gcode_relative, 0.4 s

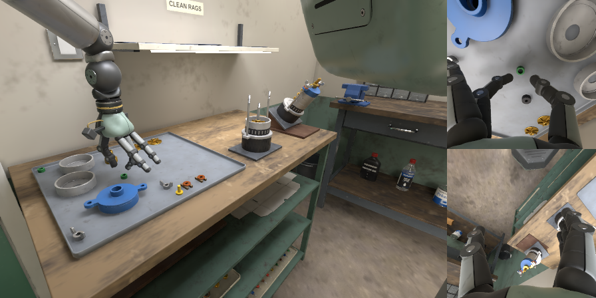R 449 -183 362, 0 0 -100, 0 100 0, 126, tips 0 -75 145, 23 74 147, 0 74 147, -23 74 147. L 405 493 52, -1 0 -100, 28 96 0, 29, tips 0 24 145, 23 -101 131, 0 -22 147, -23 -102 129. Base. Camera -153 219 343, 92 -2 -40, -2 -100 2

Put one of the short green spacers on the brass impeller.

T2 G91 G1 X-0.8 Y-2.5 Z-24.2 A0.0 B0.0 C0.0 S28.6
